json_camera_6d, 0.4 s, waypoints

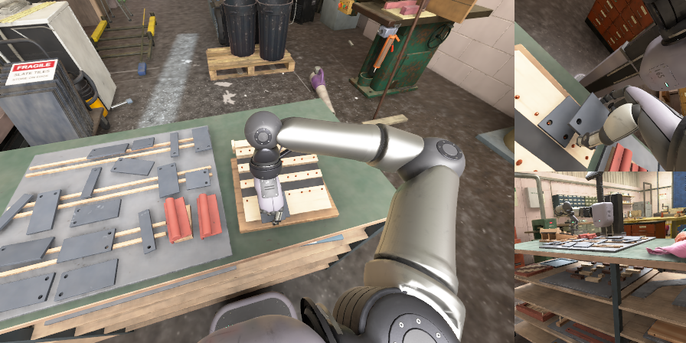R 34 84 480, -3 41 91, 16 90 -40, 47, tips 13 -1 105, 13 79 105, 5 38 52, -9 36 46. Base. Head -14 53. Camera 1346, 0 -61 -80
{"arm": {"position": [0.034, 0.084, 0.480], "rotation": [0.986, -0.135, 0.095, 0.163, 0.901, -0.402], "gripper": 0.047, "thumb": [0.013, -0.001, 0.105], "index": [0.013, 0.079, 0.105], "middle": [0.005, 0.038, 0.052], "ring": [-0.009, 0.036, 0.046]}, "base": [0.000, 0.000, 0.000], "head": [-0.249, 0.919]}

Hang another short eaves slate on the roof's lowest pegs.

{"arm": {"position": [0.033, 0.084, 0.479], "rotation": [0.986, -0.136, 0.094, 0.163, 0.900, -0.403], "gripper": 0.032, "thumb": [0.013, 0.011, 0.105], "index": [0.013, 0.067, 0.106], "middle": [0.005, 0.038, 0.052], "ring": [-0.009, 0.036, 0.046]}, "base": [0.000, -0.072, -0.004], "head": [-0.247, 0.919]}
